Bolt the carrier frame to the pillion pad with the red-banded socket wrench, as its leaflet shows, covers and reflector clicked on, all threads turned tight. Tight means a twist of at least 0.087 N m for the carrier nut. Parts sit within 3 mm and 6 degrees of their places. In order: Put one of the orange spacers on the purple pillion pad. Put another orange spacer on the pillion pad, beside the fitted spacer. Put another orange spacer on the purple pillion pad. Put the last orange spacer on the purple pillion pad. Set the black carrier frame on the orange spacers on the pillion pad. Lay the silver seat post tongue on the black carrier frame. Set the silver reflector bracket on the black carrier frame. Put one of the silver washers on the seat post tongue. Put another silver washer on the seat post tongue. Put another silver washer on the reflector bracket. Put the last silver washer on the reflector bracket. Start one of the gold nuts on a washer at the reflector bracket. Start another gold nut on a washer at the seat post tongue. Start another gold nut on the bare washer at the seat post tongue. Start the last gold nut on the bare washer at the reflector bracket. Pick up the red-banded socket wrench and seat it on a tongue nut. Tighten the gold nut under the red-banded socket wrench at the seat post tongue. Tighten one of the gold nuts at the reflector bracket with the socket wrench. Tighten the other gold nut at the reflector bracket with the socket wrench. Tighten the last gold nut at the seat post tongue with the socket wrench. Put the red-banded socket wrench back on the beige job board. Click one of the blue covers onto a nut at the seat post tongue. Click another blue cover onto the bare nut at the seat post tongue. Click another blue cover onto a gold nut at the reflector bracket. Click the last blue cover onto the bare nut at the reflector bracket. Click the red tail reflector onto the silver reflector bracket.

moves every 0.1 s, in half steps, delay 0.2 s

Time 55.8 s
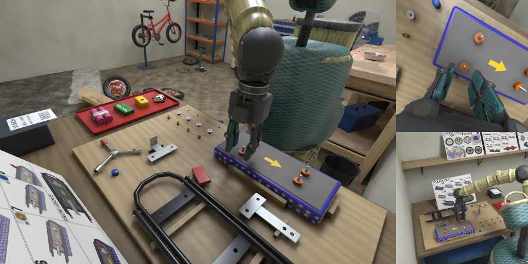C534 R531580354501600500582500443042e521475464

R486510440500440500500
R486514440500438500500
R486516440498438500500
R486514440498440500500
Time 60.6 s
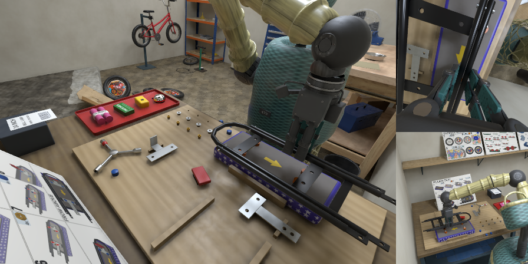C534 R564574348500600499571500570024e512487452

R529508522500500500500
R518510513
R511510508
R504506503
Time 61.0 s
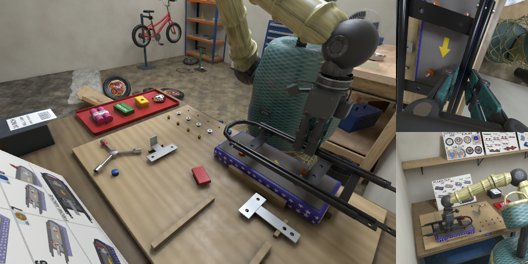C534 R572576354501600500571499570024e515483454

hold
hold
R491498509497500504500e491500507
R481500518e484498516
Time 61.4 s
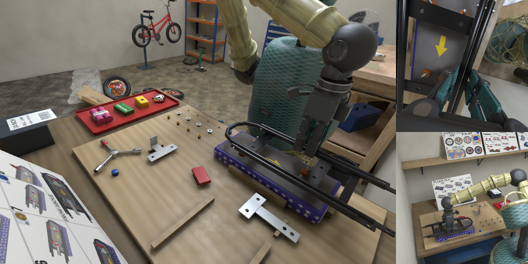C534 R573578355501600500571499570024e515484454

R477504521e485496520
R479508517e488496516
R488510511e495498507
R495510503
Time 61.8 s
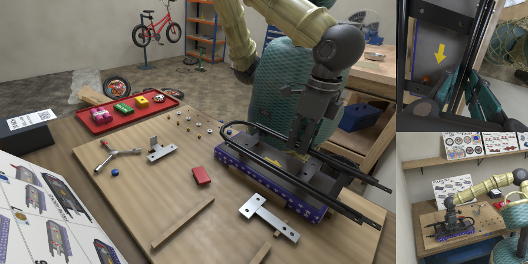C534 R569579358500600499571500570024e512484457

R500506500
hold
hold
hold
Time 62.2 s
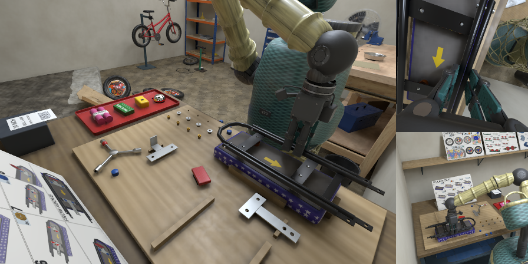C534 R568581359500600500571500570024e511484457

R500502500
R500510500
R500510500
R500510500500500500513
hold
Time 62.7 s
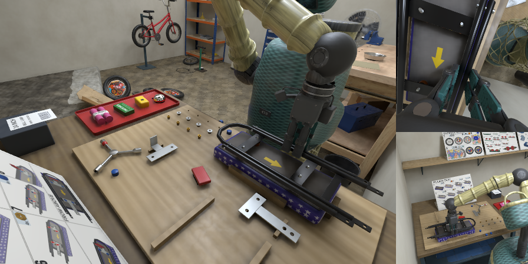C534 R568582359500600500571500570024e511484457

hold
hold
R502498500
R500482500
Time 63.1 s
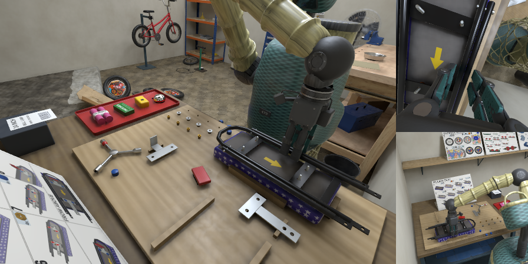C534 R568584359501600500571500570037e511485456

R498466498
R490460484498500498500
R481464465497500495500
R466480443495500495500
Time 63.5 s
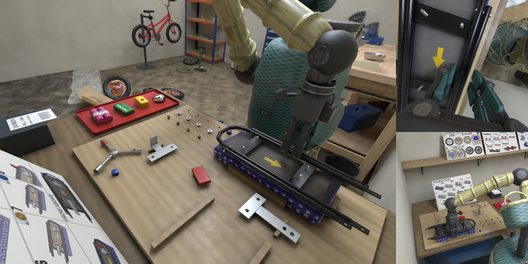C534 R568580359500600499571500570037e511483457

R456494425493500495500e478534469
R451500414493500493500e475544460
R448502412493500493500e480546459
R449502414493500493500
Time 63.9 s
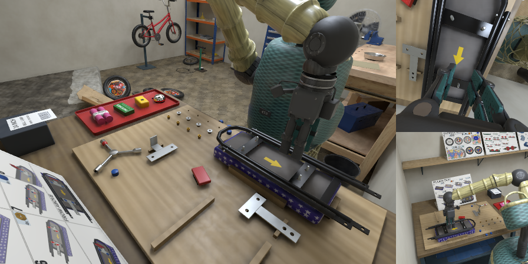C534 R561575347504600496571500570037e508488454

R453502419491500493500
R454506425491500495500
R461510434493500495500
R471522447494500497500e488540470
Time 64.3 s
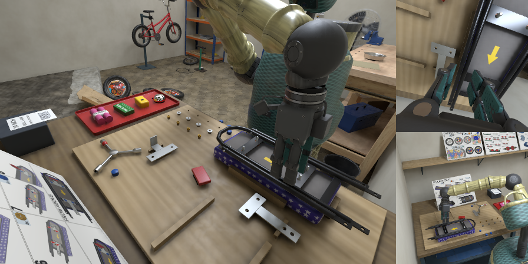C534 R550575328510599491571499570037e504498445

R479536463494500497500
R489540480494500497500
R497536494496500497500
R502528500
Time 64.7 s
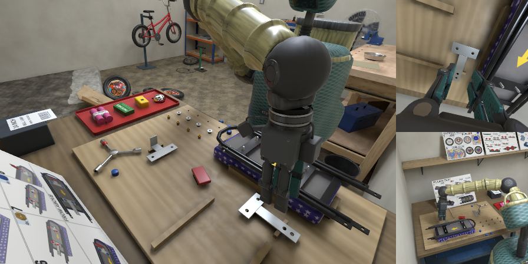C534 R543579317513598488571499570037e502507438

R500522502498500500500
R500510500
hold
hold
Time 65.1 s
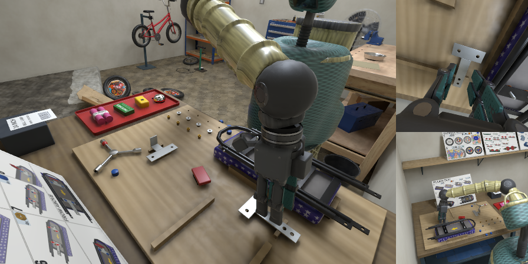C534 R542587315515598486571500571037e500509437

hold
R500512502
R500524502
R500528500
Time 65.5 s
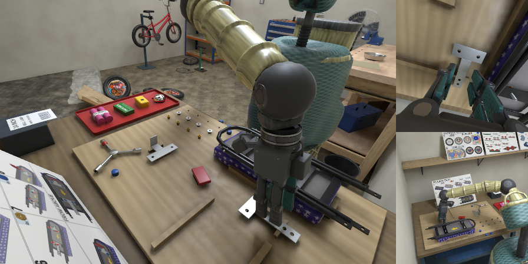C534 R542587315515598485571500571037e500509437

R500524500502500500500
R500516500
R500512500
hold
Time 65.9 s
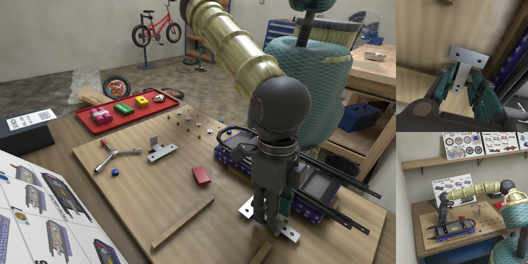C534 R542593316515598486571499571037e500511436

hold
R502500500500500502475
hold
hold
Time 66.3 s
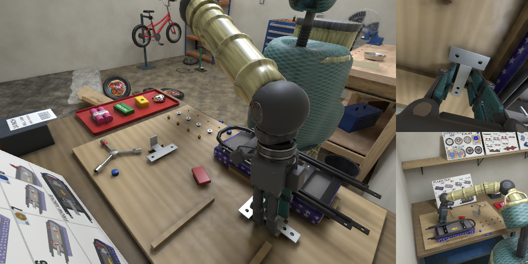C534 R542594316515598486571499571037e500511436

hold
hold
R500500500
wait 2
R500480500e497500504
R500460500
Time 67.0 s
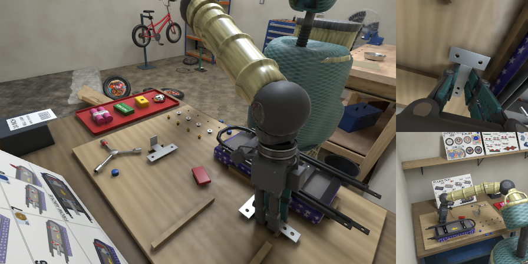C534 R542594316514598486571500571023e500511435

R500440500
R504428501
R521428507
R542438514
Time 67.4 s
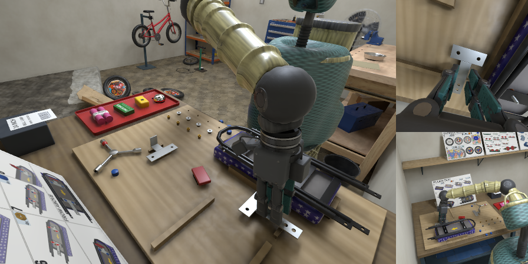C534 R542588316514598486571500571024e501509437

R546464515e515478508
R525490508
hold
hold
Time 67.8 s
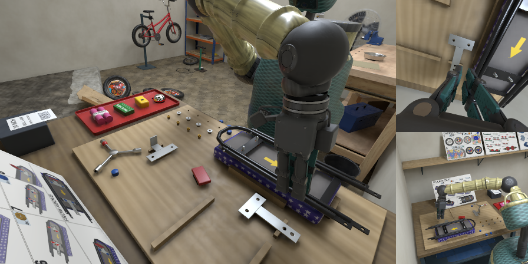C534 R548574318514598486571500571012e505502439

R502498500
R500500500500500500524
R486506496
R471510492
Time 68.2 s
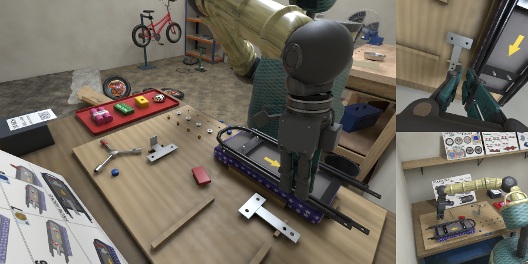C534 R550573318514598486571500571012e505502439

R465522489498500500500
R467536489
R481542493
R492540497
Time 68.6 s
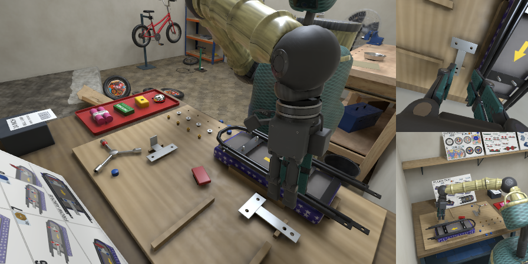C534 R545576316514598485571500571036e503504439

R498532500498500502500
R500522500e490510499
R500512502e492508499
hold
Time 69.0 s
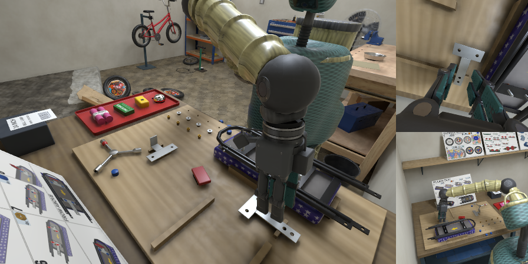C534 R542585315514598485571501571036e501508438

hold
R502498500
hold
R500504500
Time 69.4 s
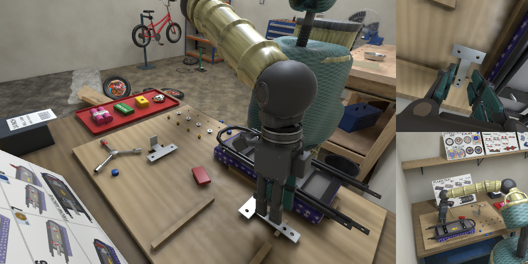C534 R542586316514598484571501571036e500509437

R500516500
R500526500
R500528498
R500522500
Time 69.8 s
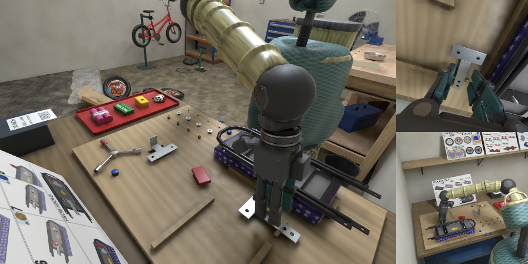C534 R542588316514598484571501571036e500509437

R500516500
R500510500
hold
hold
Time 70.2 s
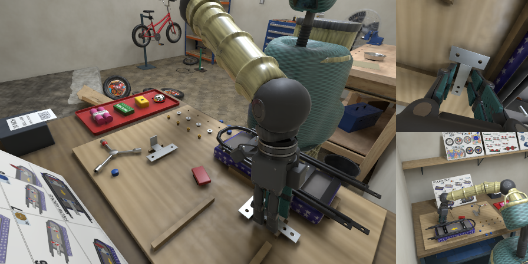C534 R542593316514598484571501571036e500511436

R500500500500500500476
hold
hold
hold
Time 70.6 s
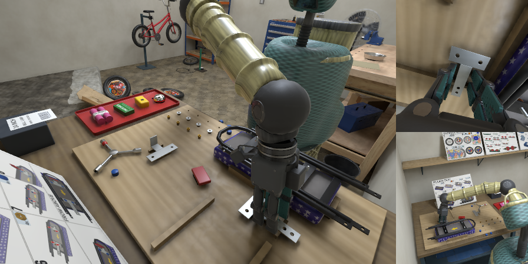C534 R542594315514598484571501571032e500511436

hold
hold
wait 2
R502482500
R502460500
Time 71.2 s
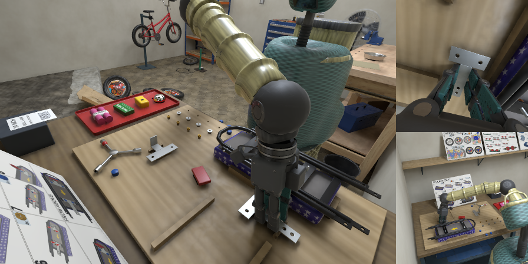C534 R542594315514598484571501571023e500511436

R500438502e505484509
R502428502
R521430507
R544438514
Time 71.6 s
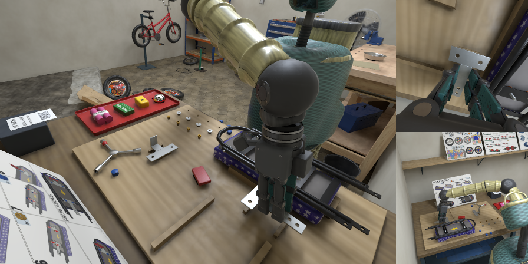C534 R542584316513598484571502571023e500508437

R568460520502500500500
R582484524e528476502
R583500526e524480501
R579500525e526480502
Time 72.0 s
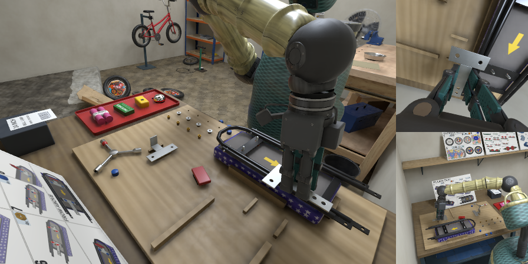C534 R553573319514598485571501570023e506501440

R572498522500500498500
R560502518
R548506515
R539510511
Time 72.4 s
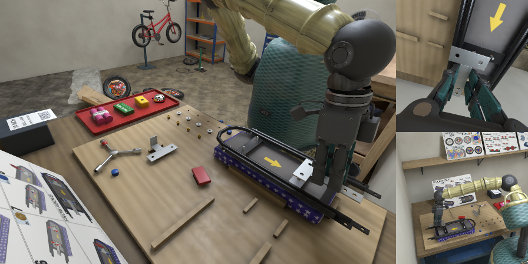C534 R570573324514598485571501570023e512496440

R527514508
R513514506
R504508503
hold
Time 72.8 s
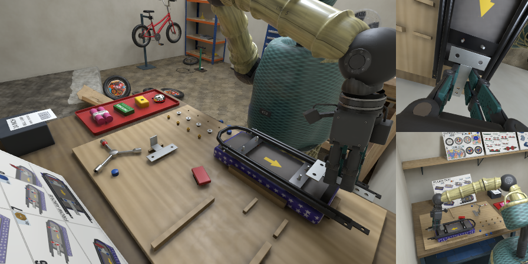C534 R578576327514598485571500570023e516494439

hold
hold
R493502509
R484508516498500502500
R479512519e478500515
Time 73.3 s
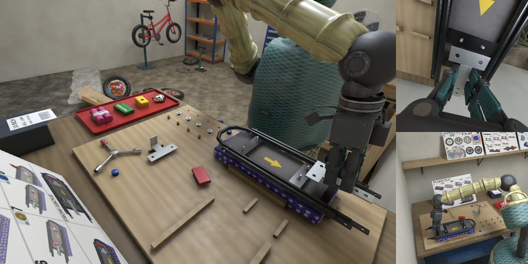C534 R578577327514598485571500570023e516495439

R481516518e478504511
R488518511
R497514504
R502508500
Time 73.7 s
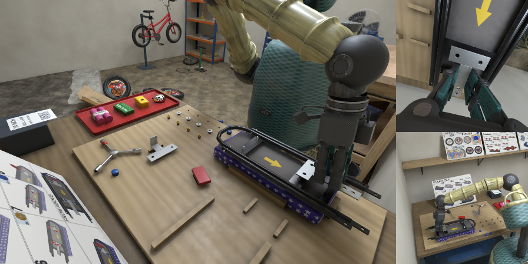C534 R574579330514598484571502571023e512494442

hold
hold
hold
R500504500
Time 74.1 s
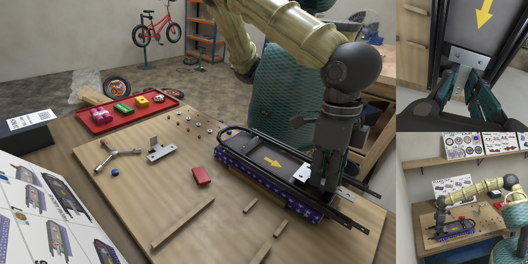C534 R574581331514598484571502570023e512495442

R500508500
R500508500
R500508500500500500510
R500504500500500500508
hold
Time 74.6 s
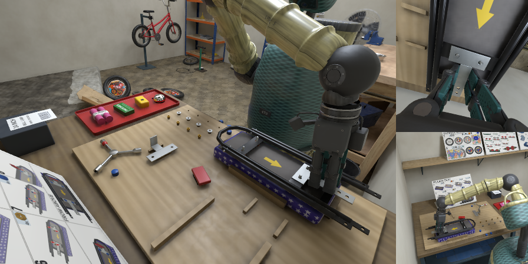C534 R574583331514598484571501570023e512495442

hold
R500496502
R500482502
R494466503500502500491
